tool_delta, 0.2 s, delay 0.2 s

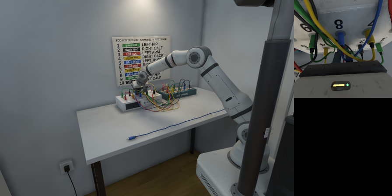R -90 337 1127, -30 76 58, -89 0 -46, 12. Base. Camera 427, -1 32 95, 100 4 0

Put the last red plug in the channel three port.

R500500499500500500511 B500500500
